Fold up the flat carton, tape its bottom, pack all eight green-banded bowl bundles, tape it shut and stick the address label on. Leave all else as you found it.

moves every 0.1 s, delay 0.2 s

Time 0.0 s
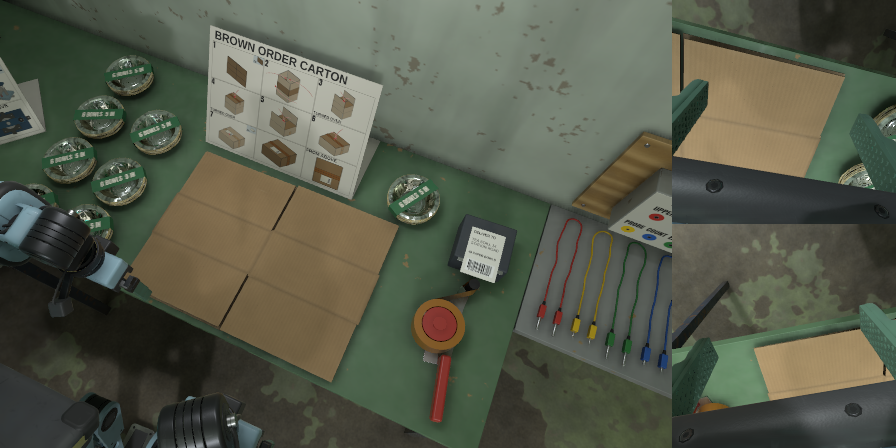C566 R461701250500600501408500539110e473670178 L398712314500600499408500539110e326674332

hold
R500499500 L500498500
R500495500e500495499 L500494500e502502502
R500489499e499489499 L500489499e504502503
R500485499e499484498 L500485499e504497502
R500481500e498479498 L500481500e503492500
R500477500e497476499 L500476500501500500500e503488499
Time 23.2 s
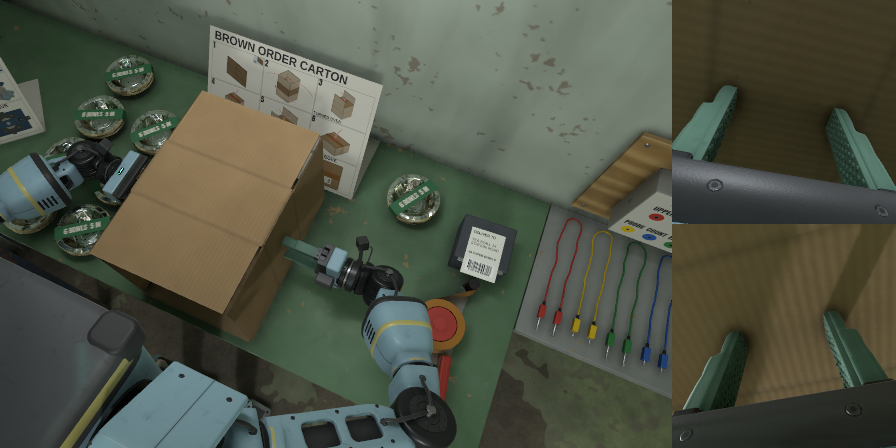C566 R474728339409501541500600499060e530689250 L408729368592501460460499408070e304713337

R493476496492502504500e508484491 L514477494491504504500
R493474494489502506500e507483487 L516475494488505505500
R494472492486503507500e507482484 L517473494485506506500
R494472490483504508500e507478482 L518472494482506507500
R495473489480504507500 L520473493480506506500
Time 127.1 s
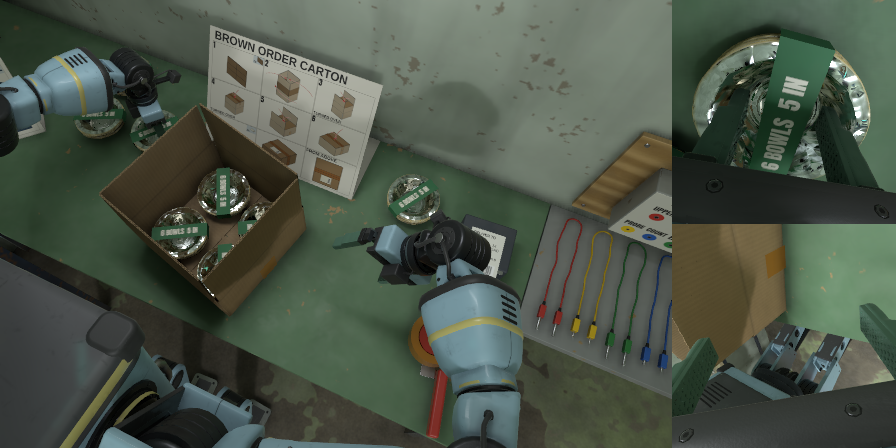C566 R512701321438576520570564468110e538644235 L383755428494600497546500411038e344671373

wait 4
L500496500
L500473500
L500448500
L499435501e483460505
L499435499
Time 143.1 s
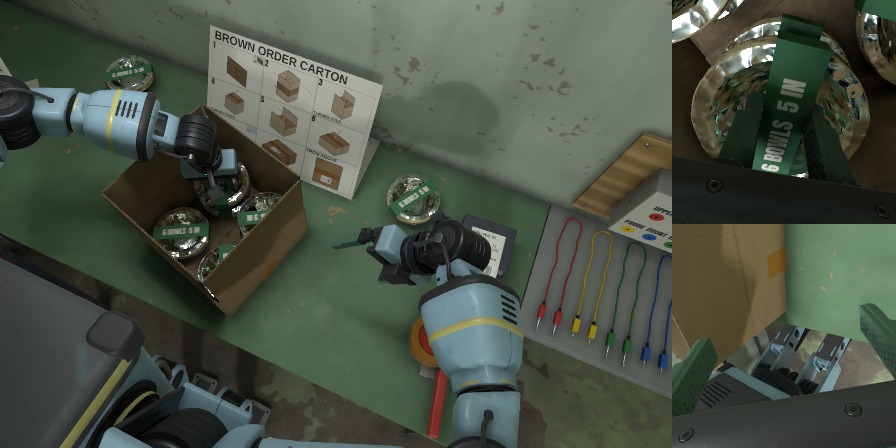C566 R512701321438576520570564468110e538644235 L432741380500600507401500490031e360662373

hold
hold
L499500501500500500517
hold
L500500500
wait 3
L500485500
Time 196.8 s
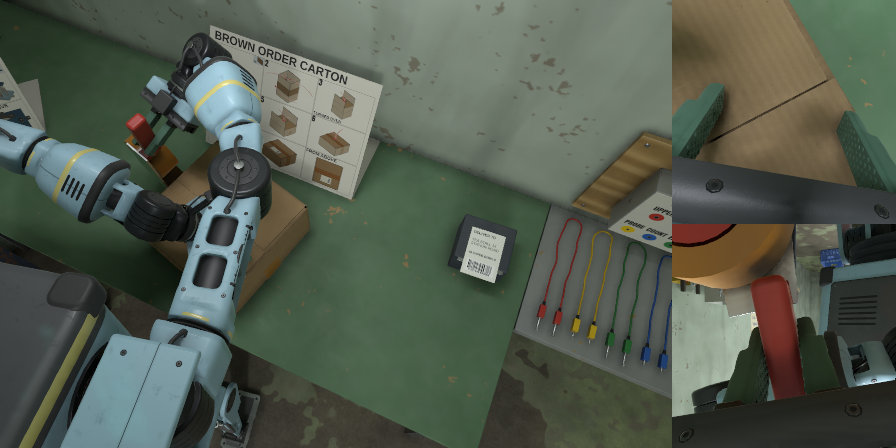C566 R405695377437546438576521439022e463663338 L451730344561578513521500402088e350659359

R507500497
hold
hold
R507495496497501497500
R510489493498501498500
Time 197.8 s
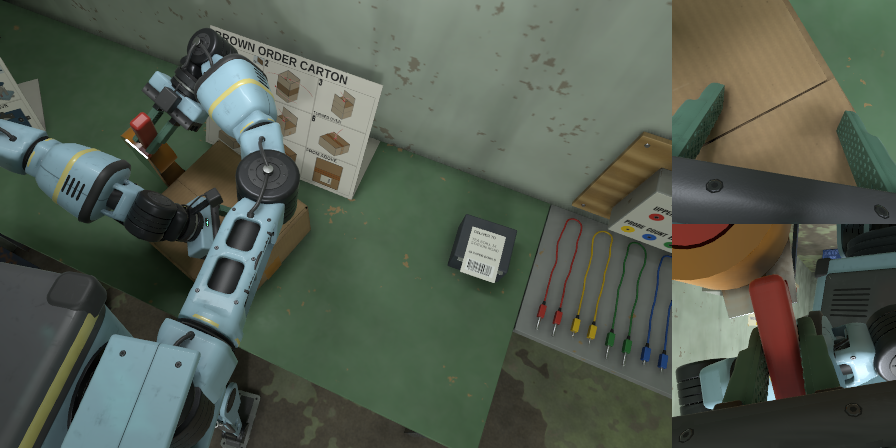C566 R409686374435545439575528440022e474661336 L452730344561578513520500402088e350659359

R508487495498500498500
R508491495
R507493496
R507496497
R507498497
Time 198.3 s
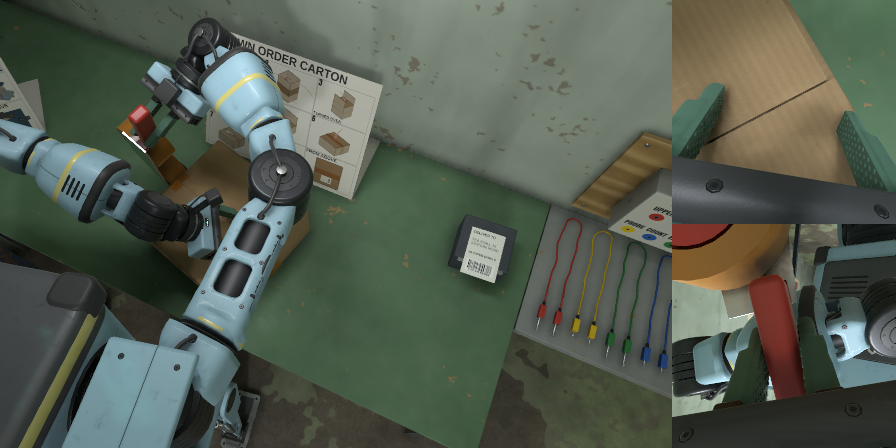C566 R411679372434545440574530440022e479658335 L452730344561578513520500402088e350659359

R507503496
R507506495498501498500
R508507495
R508507495498500498500
R506507496
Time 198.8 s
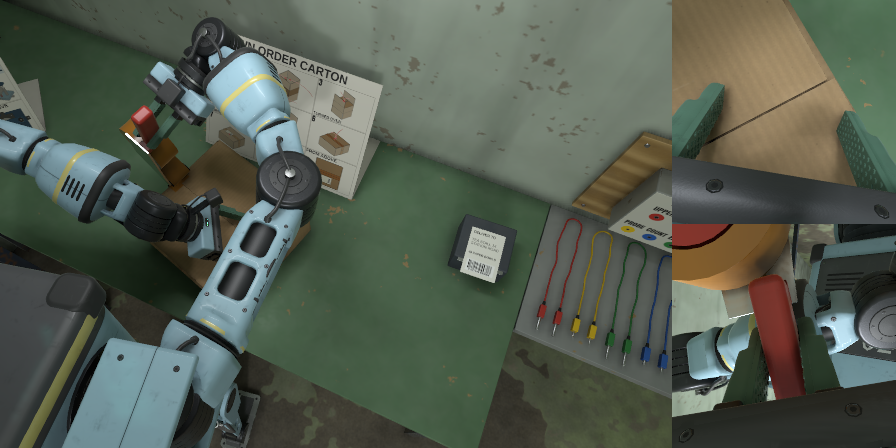C566 R414678370433545441573531440022e483658333 L452730344561578513520500402088e350659359

hold
hold
hold
R502503500
R501501501
R501500500
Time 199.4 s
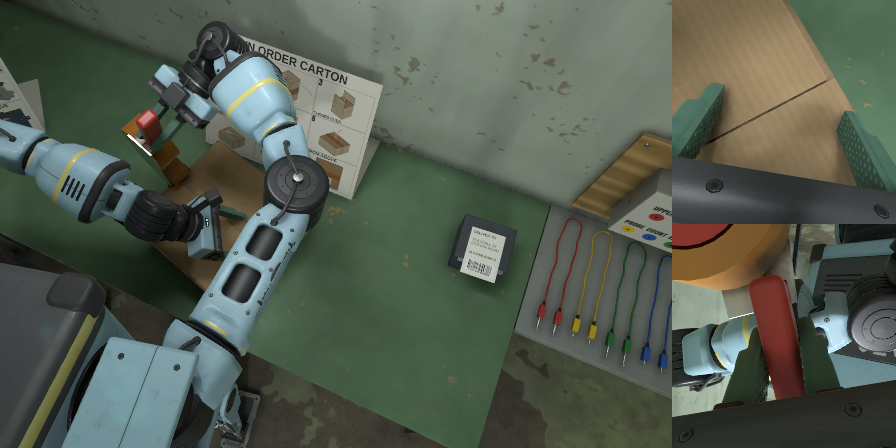C566 R415678370432544441573533440022e484659333 L452730344562578513520500402088e350659359

R502501499
R503505499
R503507499
hold
R501507500
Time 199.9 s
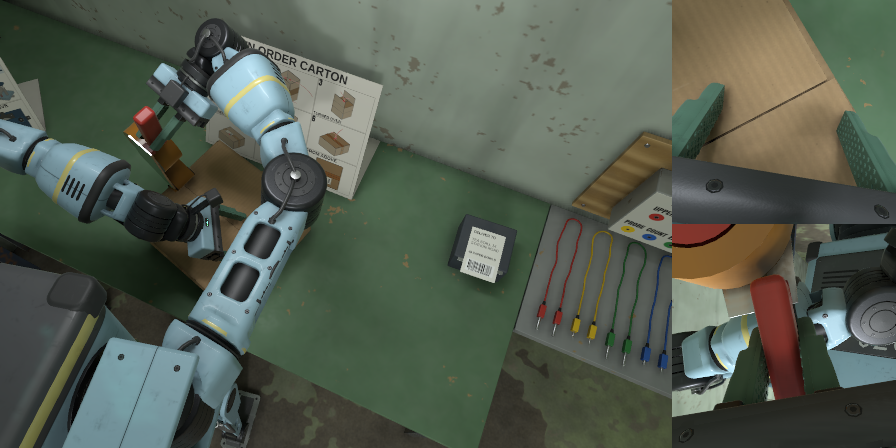C566 R415678369434545440574529440022e484658333 L452730344561578513520500402088e350659359

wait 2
L495493500500496502500
R501506500 L489482500499490502500
R500506500 L476482500499478502500e492495503
L460494499499467503500e492505502
L453501498499461503500e495512500
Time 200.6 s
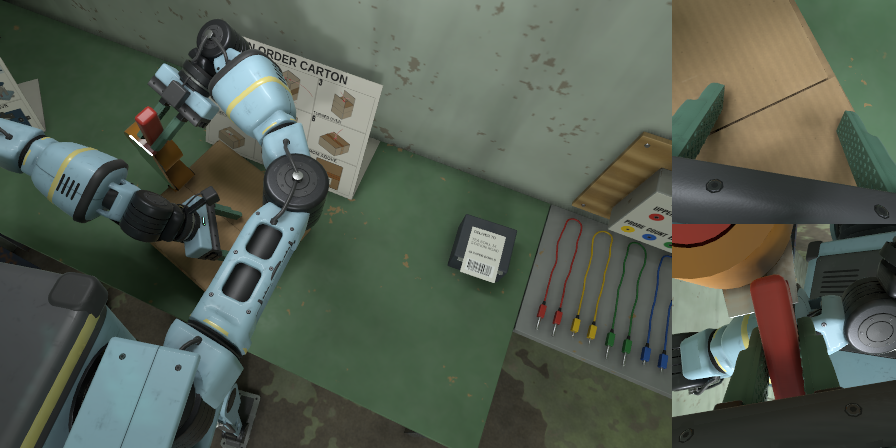C566 R415678369433544440574529440022e484658333 L448726344558579518531500405088e347658360

L455505498498462502500e499515498
L471513499499475501500
R503506498 L487521500500489501500
R514506489500500499500 L497517500
R527506479500500500500
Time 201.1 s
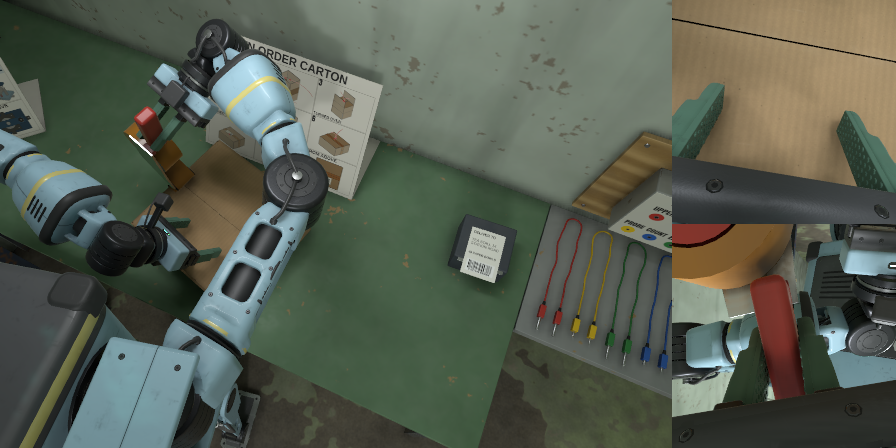C566 R415678369434545440574529440022e484658333 L429729342538581544576500436088e346665359

R537506471501501501500 L500506500
R543507466502500501500e547502466
R546507463502500502500
R547507462502500503500
R549508461503500504500
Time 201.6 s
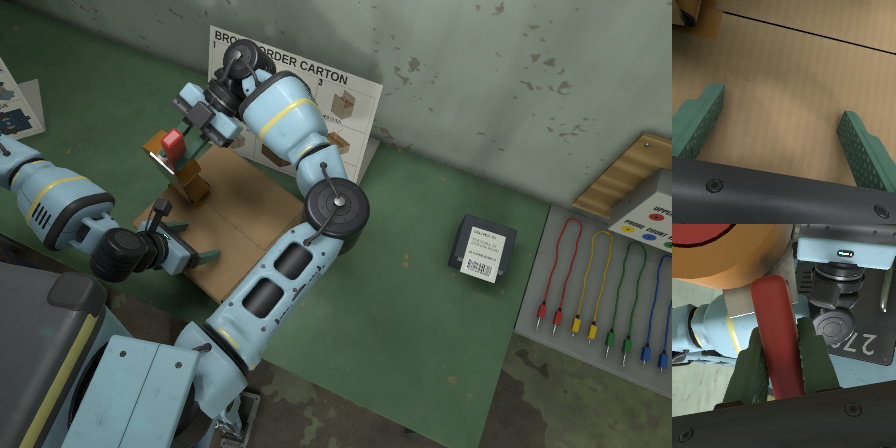C566 R431678356431544442572536441022e507660317 L428730343537581545577500436088e346666359

R550508460504500504500
R550509459505500505500
R549510459506499506500
R547511461506499507500
R545511463505500507500
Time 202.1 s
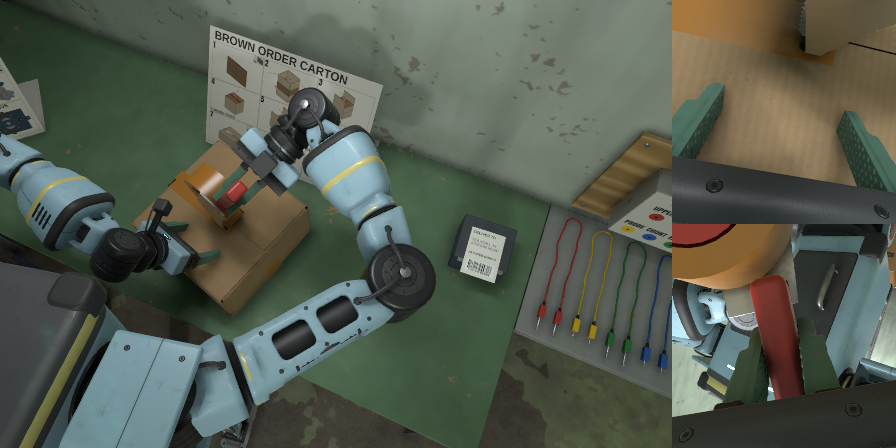C566 R457681335425540447566551445022e526662289 L428730343537581545577500436088e346666359

R541511467505500507500
R537511470506500506500
R532511474505500506500
R527510478505500506500
R524512481505499506500
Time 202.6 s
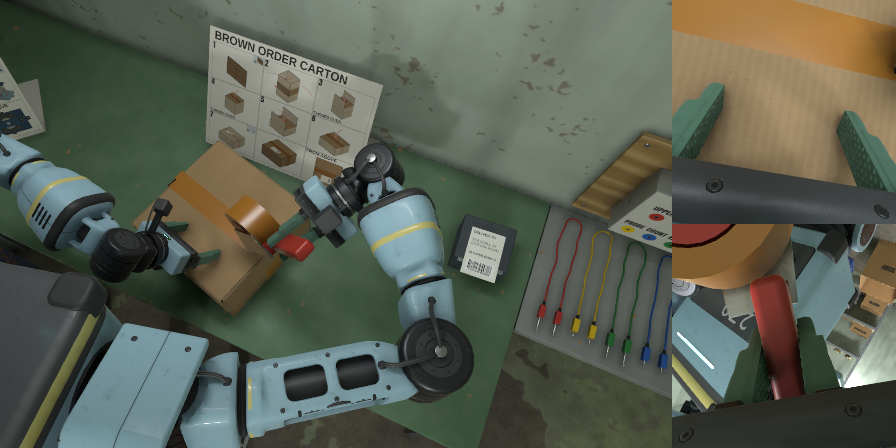C566 R478686317419535452557567453022e532660266 L428730343537581545577500436088e346666359

R522515483505499506500
R517518487506500507500
R512519491508500509500
R506518496508500510500
R501515500507500509500
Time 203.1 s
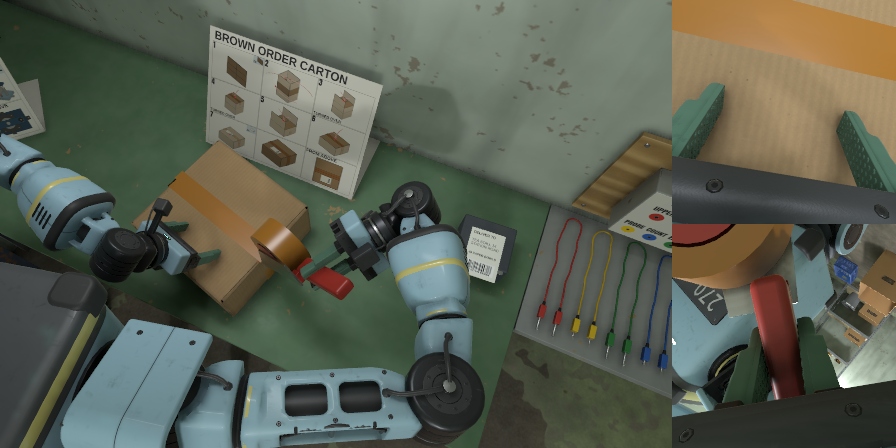C566 R490694308416529455548578461022e533659258 L428730343537581545577500436088e346666359

R498513502507500508500
R497511503507500508500
R496507504
hold
hold
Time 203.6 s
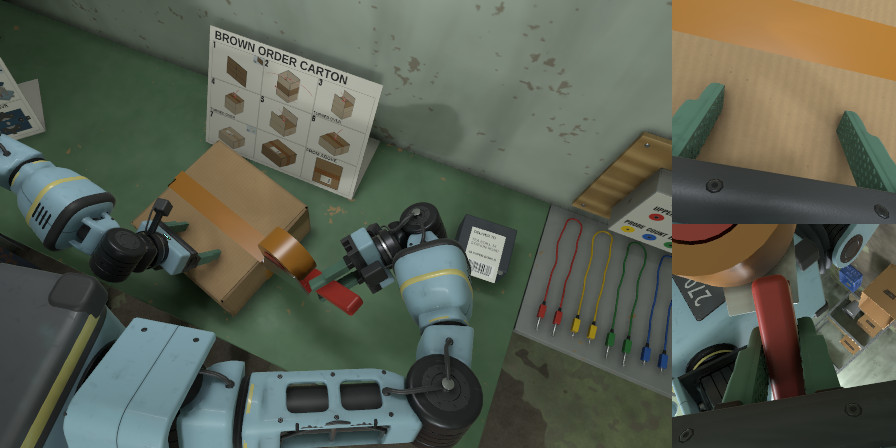C566 R491702307413525457541585467023e532661259 L428730343537581545577500436088e346666359

hold
R496505503
R497511503
R496512504503500504500
R494508505502500503500e499503506
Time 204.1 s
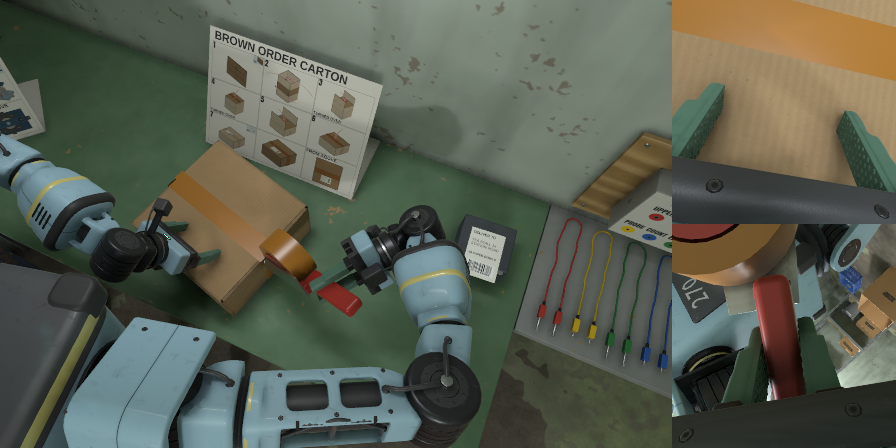C566 R491705307413525457541585467023e532662260 L428730343537581545577500437088e346666359

R489499509498500498500e500499507
R485490514495500494500
R482487515494500492500
R482484515493500491500
R483484514493500491500
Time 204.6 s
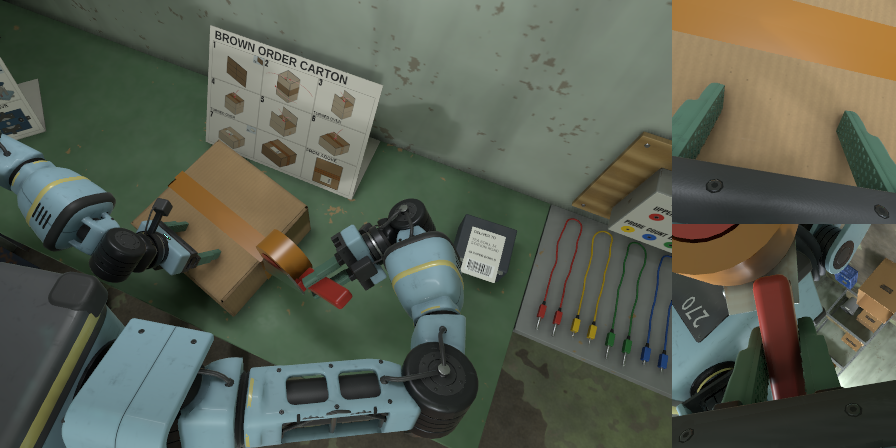C566 R487704311417531454551575459023e532662264 L428730343537581545577500437088e346666359

R485486513494500492500
R488489511494501494500
R491492508496501496500
R495495505498501498500
hold
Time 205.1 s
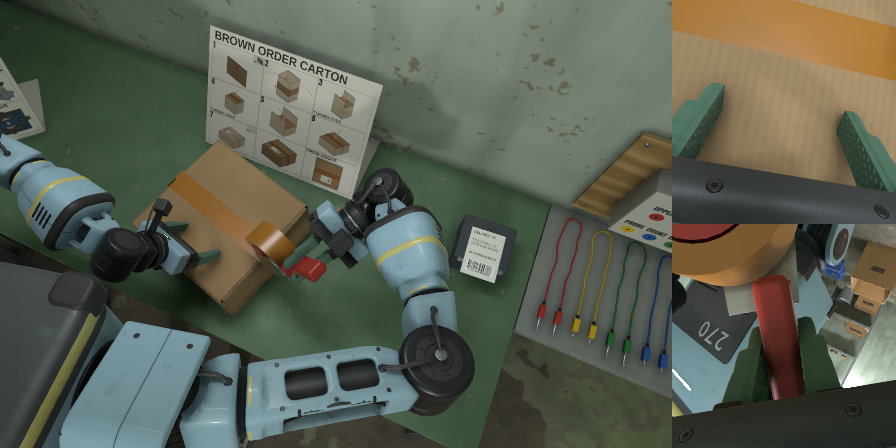C566 R480698316423538449563559449023e531662269 L428730343537581545577500437088e346666359

hold
hold
R514504490503499504500
R527508479504498507500
R534511472504499507500
R535512472505499503500 L500503500
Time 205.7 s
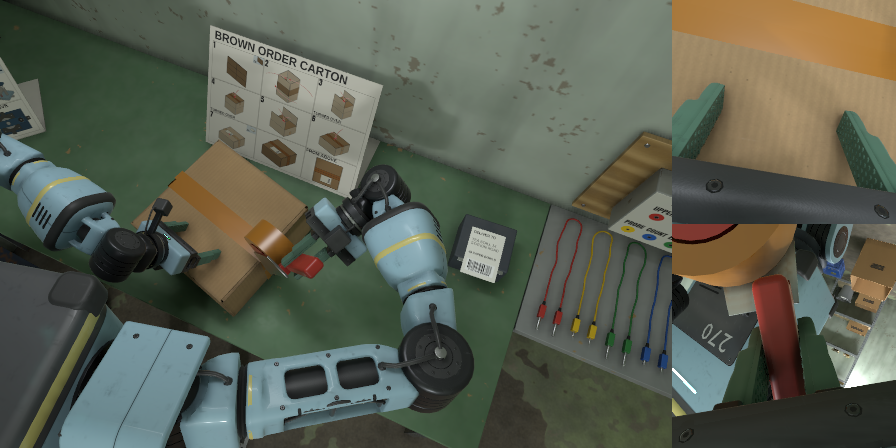C566 R483699314422537449562561450022e532661266 L428730343537581545577500437088e346666359

R538512472510500495500 L499487500
R539511472516502487500 L496469500498499501500e495479504
R538510474519503482500 L483466503496499501500e480475507
R537510475519504480500 L469476505493499501500e463482508
R536509477519504480500 L460488508490498501500e451490508
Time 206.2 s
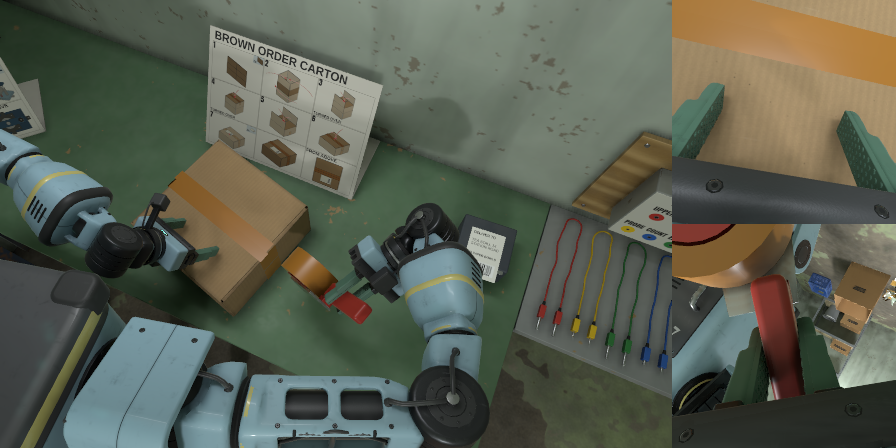C566 R503706299426553458567563461022e532652247 L427722343536582544578500437088e343659361

R537509479519504481500 L457494509489498500500e446493505
R537512479519503481500e483481456 L455498508489498501500
R537515479519504480500e480484457 L455498508490498501500
R536520480519504480500e478486459 L456497509490499501500
R535524481519504480500e478490463 L455498509489499501500
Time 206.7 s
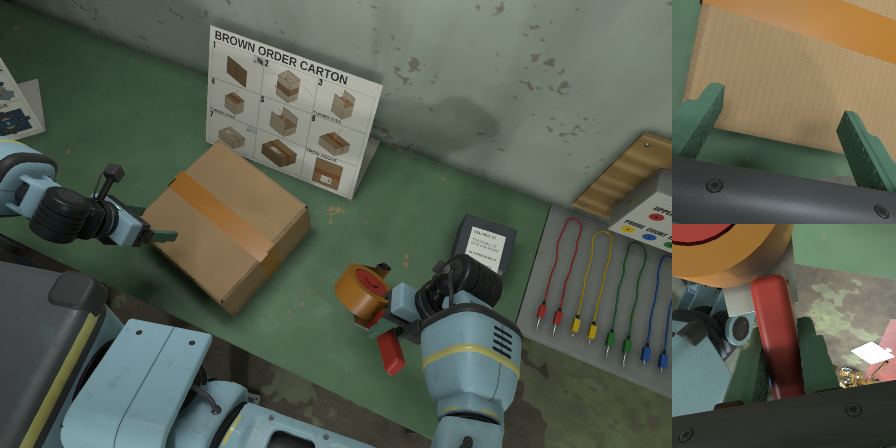C566 R524712286451586487586545474022e525640222 L405716347534589530580489441088e314655362

R534530483519504480500e478494466 L455498509489498501500
R534535483520504480500e480500471 L455497509490498501500
R534541483520504480500e482507475 L455498509490498501500
R532543485519504480500e486515479 L456497509490498501500
R526546487516503483500e493521488 L455498508489498501500
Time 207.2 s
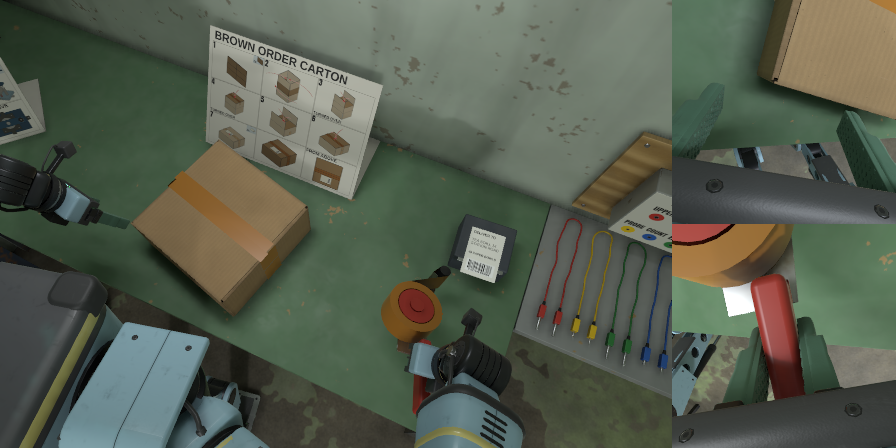C566 R543728276487597522596518478022e514638206 L380715351533594513582479446088e284652352

R519547491512502487500e499525496 L455496509489498501500
R511546495507502493500e506526505 L456497509489498501500
R504542499e510524510 L456497510490499501500
R501531501e509518510 L455497510490499501500
R500519500e504512506 L458498508490498501500
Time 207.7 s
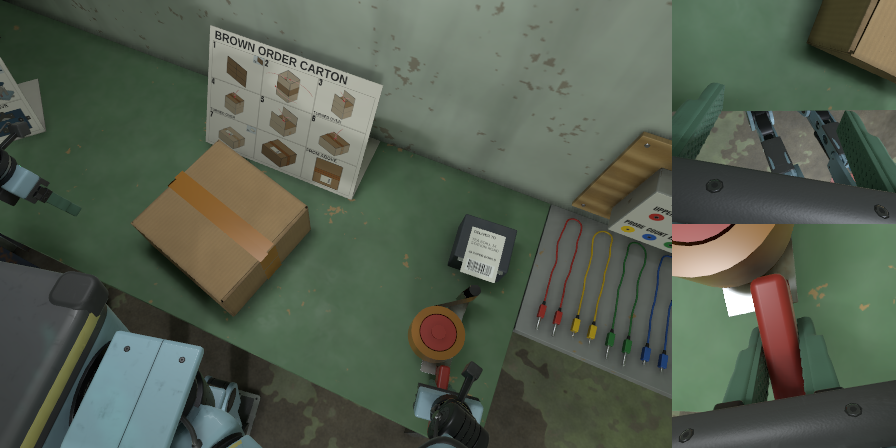C566 R553754271510591541597500476022e515650206 L356713356532595496584470454088e264650336

R499508500e500507501 L473498504493499501500
Re498503498
L500499501
hold
R500499500
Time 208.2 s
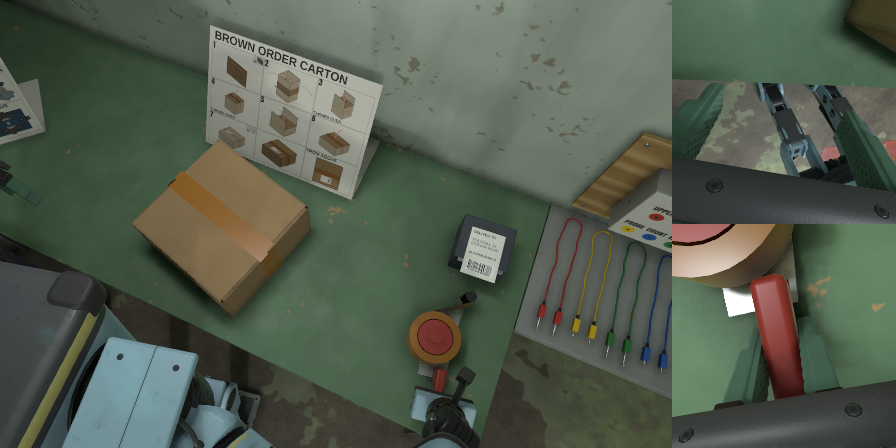C566 R553760271511590542597500476022e516653207 L342712358531594485584465459088e258651329

hold
R500500500501500500500
hold
R500499500
R500499500500500501500
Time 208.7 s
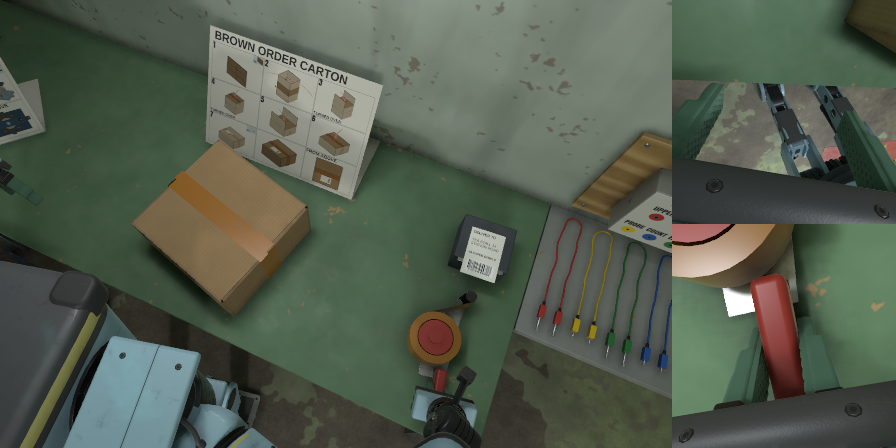C566 R553760271510590542597500476022e516653207 L342712358531594485585466459088e258651330

hold
hold
R500499500
hold
hold
hold
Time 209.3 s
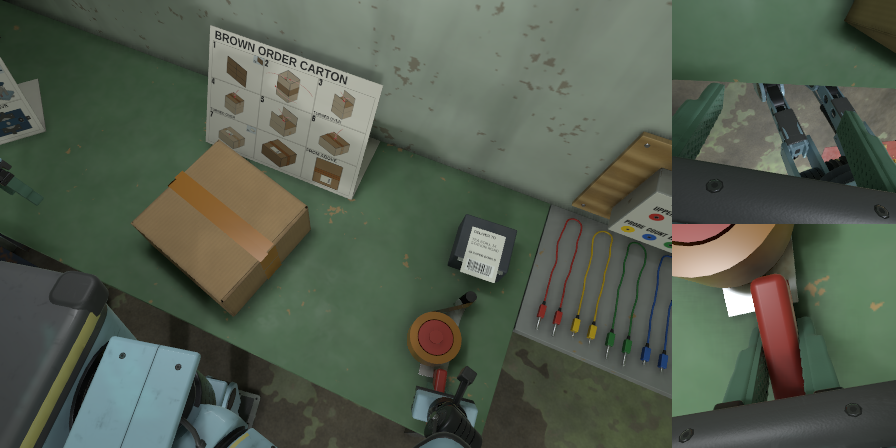C566 R554760271510591541597500476022e517653208 L342712358531594485585466459088e258651330

hold
R500500500500500500522 L500500500500500500460
L500500500500500500460
L500500500500500500460
L500500500500500500460
L500500500500500500460
L500500500500500500460
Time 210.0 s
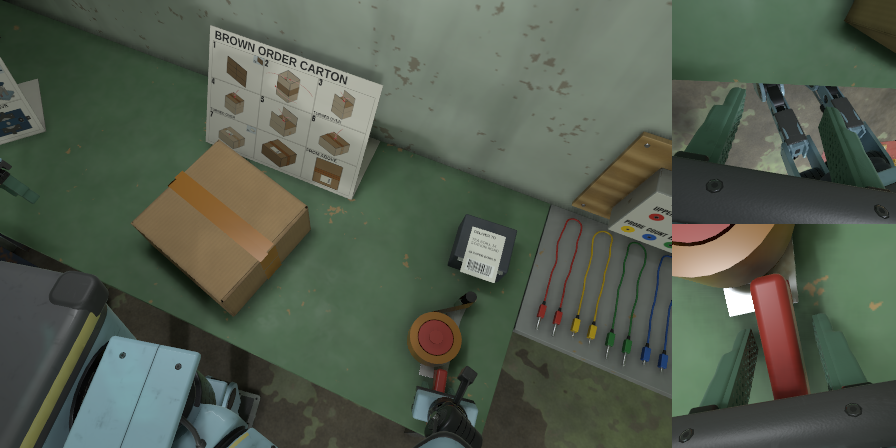C566 R554760271510591541597500476044e517653208 L342712358531594485585466459043e258651330

L500500500500500500471
hold
hold
hold
hold
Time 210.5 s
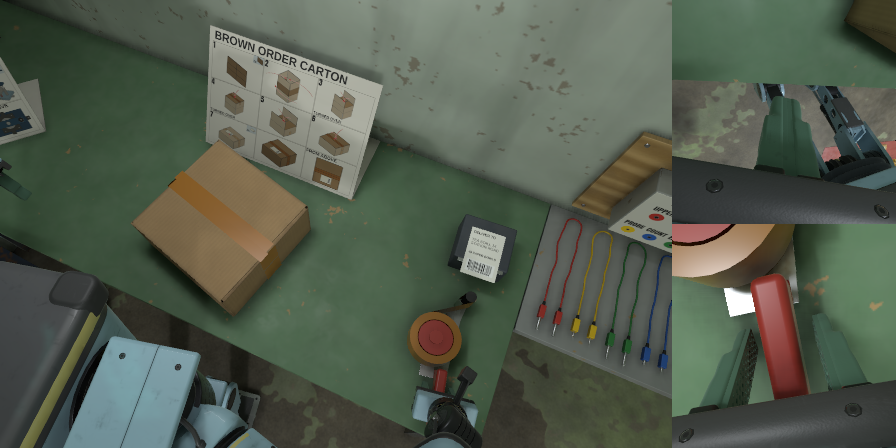C566 R554760271510591541597500476044e517653208 L342712358531594485584466459000e258651330

hold
R499489499501500500500
R497466496
R495451501502501504500
R493449516505503513500e487493486
R492456533507505522500e499508498
R492464545509506527500e511515512
